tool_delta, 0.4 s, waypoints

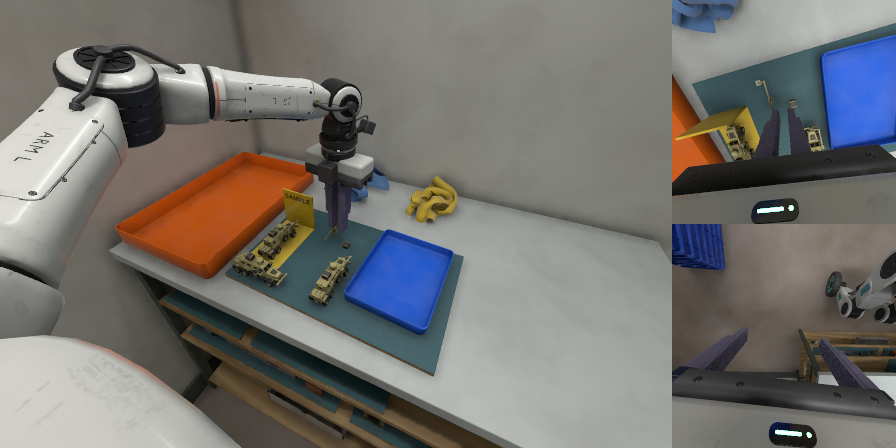R 560 222 -331, 0 100 0, -84 0 55, 128. L 5 394 495, 0 100 -1, 82 -1 -57, 15. Base. Head 33 39. Camera 466, 0 63 78, 100 0 0

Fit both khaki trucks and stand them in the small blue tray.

R500500500 L542475508500501487500 B500500500
